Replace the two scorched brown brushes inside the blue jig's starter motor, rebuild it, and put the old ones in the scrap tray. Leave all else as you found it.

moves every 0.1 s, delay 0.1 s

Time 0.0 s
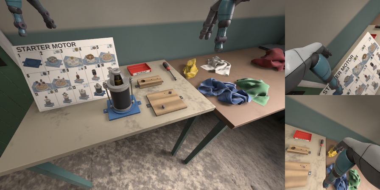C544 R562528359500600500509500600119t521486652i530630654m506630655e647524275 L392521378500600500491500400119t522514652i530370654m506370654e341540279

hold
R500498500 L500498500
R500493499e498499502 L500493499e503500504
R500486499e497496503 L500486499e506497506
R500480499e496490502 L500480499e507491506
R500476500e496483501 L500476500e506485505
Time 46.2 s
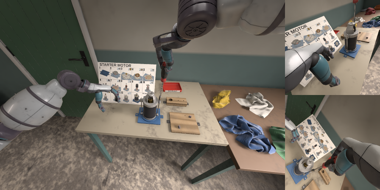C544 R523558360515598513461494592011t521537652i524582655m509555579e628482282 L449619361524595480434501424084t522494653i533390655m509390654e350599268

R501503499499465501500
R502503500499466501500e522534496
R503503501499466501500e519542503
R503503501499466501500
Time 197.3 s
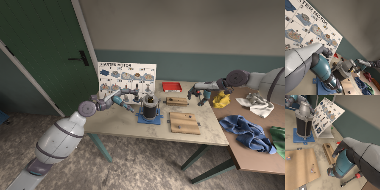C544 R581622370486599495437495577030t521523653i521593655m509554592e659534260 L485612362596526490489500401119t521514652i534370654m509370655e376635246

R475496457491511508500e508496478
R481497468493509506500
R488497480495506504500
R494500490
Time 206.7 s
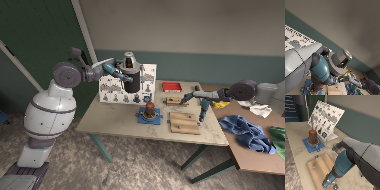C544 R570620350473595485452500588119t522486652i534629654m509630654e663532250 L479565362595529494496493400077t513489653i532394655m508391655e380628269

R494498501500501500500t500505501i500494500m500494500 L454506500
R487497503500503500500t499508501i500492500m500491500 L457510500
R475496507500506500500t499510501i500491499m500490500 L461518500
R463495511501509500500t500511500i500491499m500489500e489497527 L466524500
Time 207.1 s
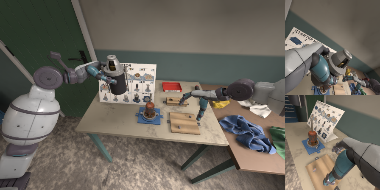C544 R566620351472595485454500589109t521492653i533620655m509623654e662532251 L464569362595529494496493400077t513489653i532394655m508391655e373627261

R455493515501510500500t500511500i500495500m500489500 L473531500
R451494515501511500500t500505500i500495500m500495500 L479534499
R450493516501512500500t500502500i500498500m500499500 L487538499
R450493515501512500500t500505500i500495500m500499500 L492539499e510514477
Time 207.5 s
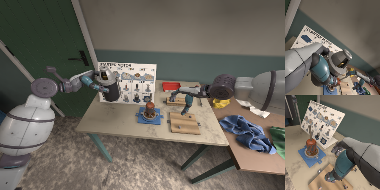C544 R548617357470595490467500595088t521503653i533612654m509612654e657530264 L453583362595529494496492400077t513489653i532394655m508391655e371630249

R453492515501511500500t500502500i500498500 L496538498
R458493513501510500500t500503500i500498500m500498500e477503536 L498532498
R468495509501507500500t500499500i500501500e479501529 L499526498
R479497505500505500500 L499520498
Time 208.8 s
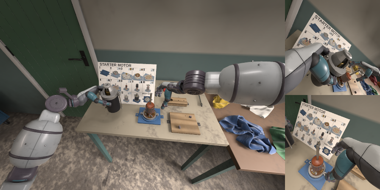C544 R526615365469595495485500599084t521506653i533610654m509611654e644532286 L452606362595529494496492400077t512489653i532394655m508390655e378638237

hold
R500499498 L500495499
R501498497
hold
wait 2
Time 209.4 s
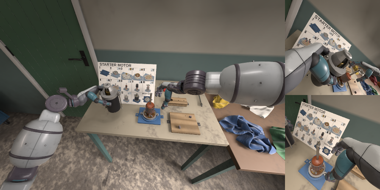C544 R526614364469595495485500599085t521506653i533610654m509611654e644532285 L452606363595529494496492400077t513489653i532394655m508390655e378638237

hold
R496500498t500504500i500496500m500497500
R491502497501500500500t500506500i500497500m500498500
R484505494t501520499i500490500m500491499
R479507493t500502500i500497500m500498500
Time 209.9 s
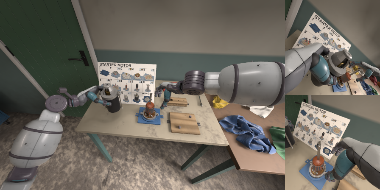C544 R523615364469595495485500599077t522510653i533607654m509609654e642533287 L452606363595530494496492400077t513489653i532394655m508390655e378638237

R475509492t500501500i500496500m500496500e487508516
R475509493m500497500e486507517
R480509494i500498500m500496500e488507514
R485509495e492507510
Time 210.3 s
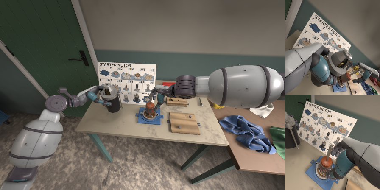C544 R515618361469595495485500599068t522514653i533602654m509604654e638536292 L452606363595530494496492400077t513489653i532394655m508390655e378638237

R490504497
R494503498t500501500i500498500
Rt500505500i500495500m500496500
hold
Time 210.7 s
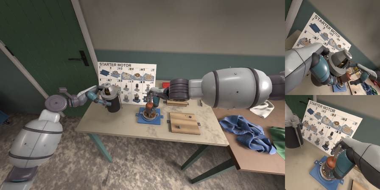C544 R510621360470595495485500599066t522514653i533601654m509601654e635538296 L452606362595530494496492400077t513489653i532394655m508390655e377637237

Rt500505500i500495500m500496500
Rt500504500i500495500m500496500
Rt499504500i500495500m500496500
Ri500496500m500496500
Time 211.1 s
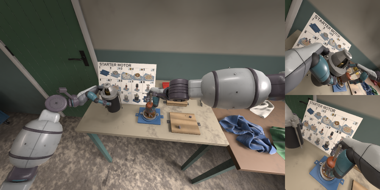C544 R510621360469595495485500599055t522520653i533595654m509596654e635538296 L452606362595529494496492400077t513489653i532394655m508390655e378638237

Rt500499500i500496500m500496500
Ri500501500m500496500
Rt501508499i500497500m500498500
Rt502527495i499489498m500491498
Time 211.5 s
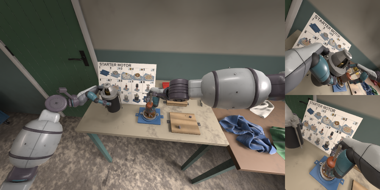C544 R510621360469595495485500599052t521520653i533592655m509592654e635538296 L452606362595529494496492400077t513489653i532394655m508390655e378638237

R500500498t503542488i498481495m499484494
Rt504544486i498478494m499480493
Rt504544486i498476494m499478493
hold
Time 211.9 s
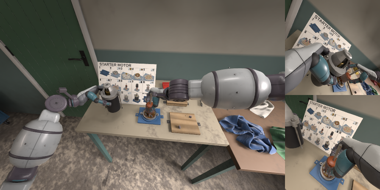C544 R510621360469595495485500599046t521524653i533591654m508592654e635538296 L452606362595529494496492400077t513489653i532394655m508390655e378638237

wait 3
R500497499
R500495499
R500488499
R501481499
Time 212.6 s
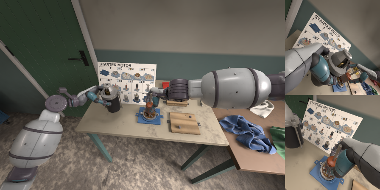C544 R510621360470595495485500599046t521524653i534590654m508591654e635538296 L452606362595529494496492400077t513489653i532394655m508390655e377638237

R504470502
R509462504e506478492
R517462510e509476488
R526470515e511480485
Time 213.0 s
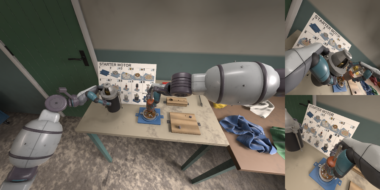C544 R511612361470595495485500599046t520524653i534590655m508591654e636533294 L452605362595529494496492400077t513489653i532394655m508390655e377637237

R535482522e513487483
R541489527e513491483
R544494529e511494485
R544494529e512496485
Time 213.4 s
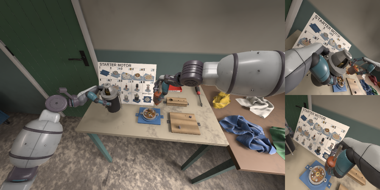C544 R526606372469595495485500599046t520524653i534590655m508591654e642527286 L452606362595529494496492400077t512489653i532394655m508390655e378638237

R544496527e509498488 L499495498
R543496527t506545485e507497490
R539498525e505500493
R533504521e503503496
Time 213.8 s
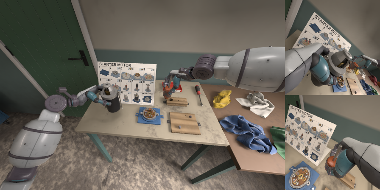C544 R543606384469595495484500599046t520524653i534590655m508591654e645527282 L452605363595529494496492400077t513489653i532394655m508390655e377637237

R524510514e500506501
R515508509e499505502
R508508502e499505502
R503502499e499503501
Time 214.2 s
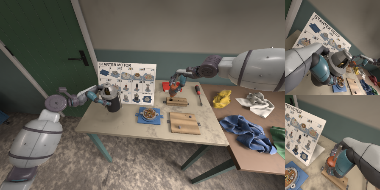C544 R552610390469595495485500599046t520524653i534590655m508591654e646528282 L452605362595530494496492400077t513489653i532394655m508390655e377637237

R500499498e499501501
R500498497e499500501
Re500499500
hold
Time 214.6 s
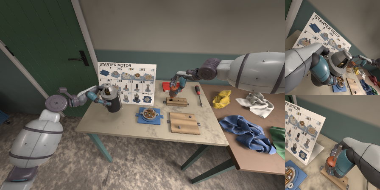C544 R552613391469595495485500599046t520524653i534590655m508591654e646530282 L452606363595529494496492400077t513489653i532394655m508390655e378638237

Rt507545485m500479492
hold
hold
hold
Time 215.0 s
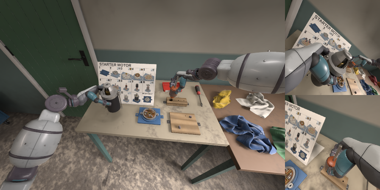C544 R552613390469595496485500599046t521524653i534590655m509591654e646530282 L452606362595529494496492400077t513489653i532394655m508390655e377637237

hold
hold
R500494497
hold
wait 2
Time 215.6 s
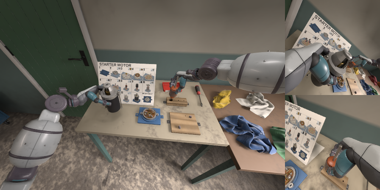C544 R552613390469595496485500599046t521524653i534590655m509591654e646530282 L452606362595529494496492400077t513489653i532394655m508390655e377637237

R500496498
R499499498
R498504499
R498508500
R499509500
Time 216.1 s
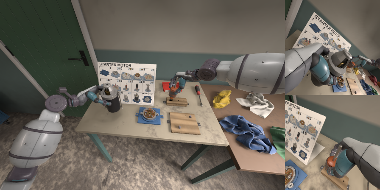C544 R552614390469595496485500599046t521524653i534590655m509591654e645531283 L452606362595530494496492400077t513489653i532394655m508390655e377637237

R500509499e497504504
R500506498t508545485e497502504
R500504498e498503503
R500501498e500502500
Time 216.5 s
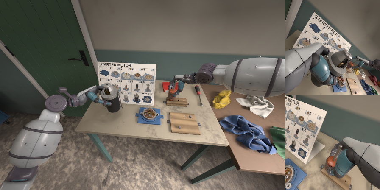C544 R551620391469595495485500599046t521524653i534590655m509591654e644533284 L452606362595530494496492400077t513489653i532394655m508390655e377637237

R501500497e499501501
Re499500501
R500500498
R500500498
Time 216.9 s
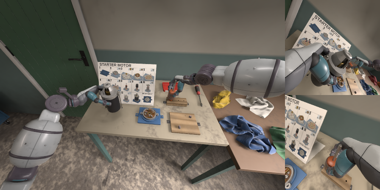C544 R551621391469595496485499599046t523524653i534590655m509591654e644533285 L452606363595530494496492400077t513489653i532394655m508390655e378638237

hold
hold
R500497498
R500494498t504545485i496477494
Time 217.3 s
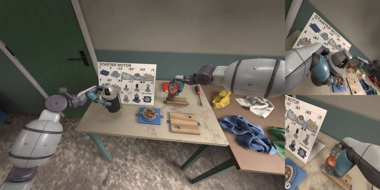C544 R551621391469595496485499599046t523524653i534590655m509591654e644533285 L452606363595529494496492400077t513489653i532394655m508390655e378638237

R500493500
R501494501
R502497500
R501500499
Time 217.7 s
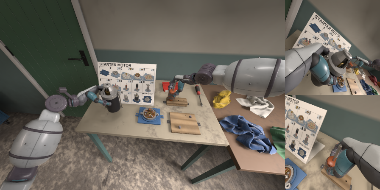C544 R551621391469595496485500599046t523524653i533590655m509591654e644533285 L452606362595529494496492400077t513489653i532394655m508390655e377637237

hold
R500500499
hold
hold
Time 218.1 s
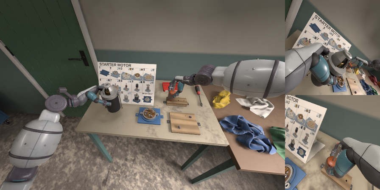C544 R551622391469595495485500599046t522524653i533590655m509591654e644534285 L452606362595530494496492400077t513489653i532394655m508390655e377637237

hold
hold
hold
R500495498
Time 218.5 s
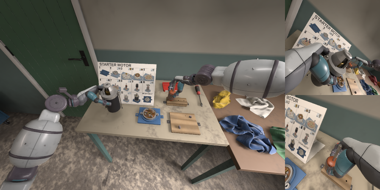C544 R551622392469595495485500599046t522524653i533590655m509591654e644534285 L452606362595529494496492400077t513489653i532394655m508390655e377637237

R500497498
R500499498
R500500498
R500499498
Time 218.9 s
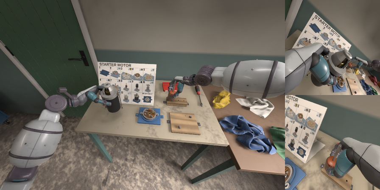C544 R551623392469595495485500599046t522524653i533590655m509591654e644535285 L452606362595529494496492400077t513489653i532394655m508390655e377637237

R500498499t504545485m500480493
hold
hold
hold
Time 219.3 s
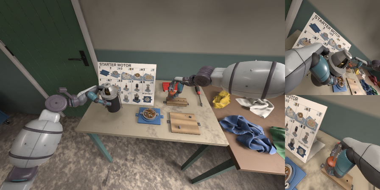C544 R551624392469595495485500599046t522524653i533590655m509591654e644535285 L452606362595529494496492400077t513489653i532394655m508390655e377637237

R500500498t502535491i499482496m500484495
Rt501512498i500494499m500495499
Rt500499500i500501500m500501500
Ri499501500
Ri499501500m500501500
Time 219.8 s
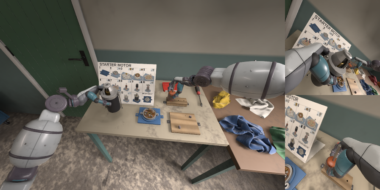C544 R551624392469595496485499599050t522521653i534591655m509592654e644535286 L452606363595529494496492400077t513489653i532394655m508390655e378638237

Rt500501500i499501500m500501500
Rt500498500i500503500m500503500
Rt500494500i500507500m500507500
Rt500491500i501509500m500511500
Rt500491500i501510500m500511500
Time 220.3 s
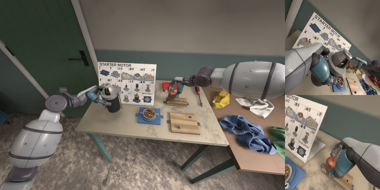C544 R551624392469595496485499599059t522517653i533597655m509598654e644536285 L452606363595529494496492400077t513489653i532394655m508390655e378638237

Rt500493500i500509500m500509500
Ri500505500m500504500
Rt500499500m500501500
Rm500499500
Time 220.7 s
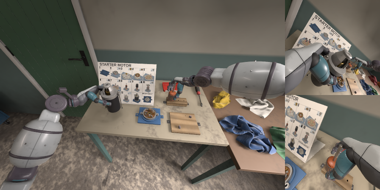C544 R551624392469595496485500599077t521509653i533606655m509608654e644536285 L452606363595529494496492400077t513489653i532394655m508390655e378638237

R500498499
R500493499e499494501
R500485499
R500472499
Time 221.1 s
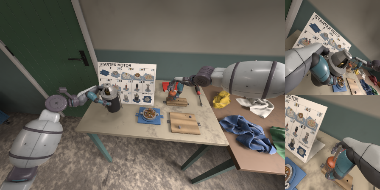C544 R551622392469595496485500599076t521510653i533606655m509607654e644534285 L452606362595529494496492400077t513489653i532394655m508390655e377637237

R501462499
R501456499e504480492
R501457498e503480493
R500466499e501484496
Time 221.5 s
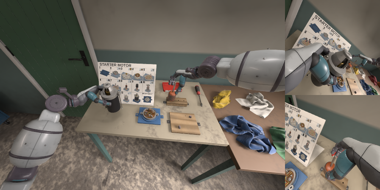C544 R551609392469595496485499599076t521510653i533606655m509607654e645530283 L452606363595529494496492400077t513489653i532394655m508390655e378638237

R500480498
R500489500
R501495499
hold
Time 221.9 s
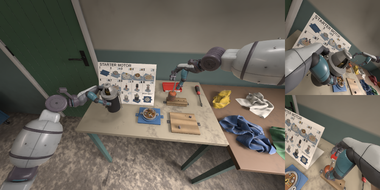C544 R551601392469595496485499599076t521510653i533606655m509607654e646525282 L452606363595529494496492400077t513489653i532394655m508390655e378638237

hold
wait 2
R500499499
Rt500497500i499503500m500493499
Rt500490501i495511501m499474488
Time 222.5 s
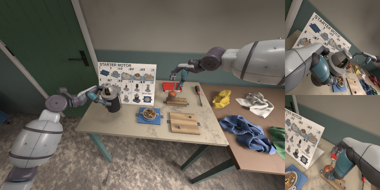C544 R551601392469595496485499599076t521510653i533606655m509607654e646525282 L452606363595529494496492400077t513489653i532394655m508390655e378638237

Rt500482500i493516500m498457466
Rt500481498i490516498m500459449
Rt500487497i495512497m498476459
Rt500493498m500491477
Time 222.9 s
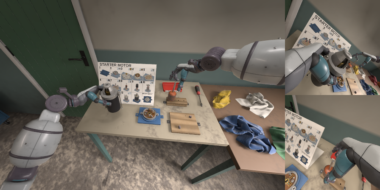C544 R551601392469595496485500599079t521493653i529620656m507564621e646525282 L452606363595529494496492400077t513489653i532394655m508390655e378638237

Ri497504499m501498489
Rm501499493
hold
hold
